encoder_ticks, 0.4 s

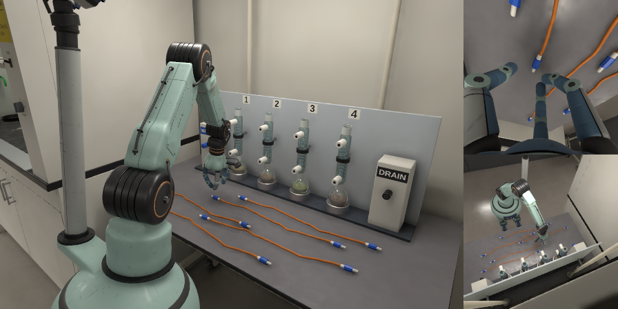R joints -22 31 103 7 34 -158, 450 222 75, 2 14 -99, -99 11 -1, 31, tips 0 -51 147, 9 5 147, -9 5 147. Torso joints 264. Base. Camera -368 -545 629, 72 59 -35, 63 -77 -1
1800,2406,3218,2130,2433,250,31,0,-51,147,9,5,147,-9,5,147,264,0,0,2048

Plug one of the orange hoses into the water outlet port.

1801,2411,3219,2132,2426,248,23,0,-46,147,5,3,147,-5,3,147,264,0,0,2048
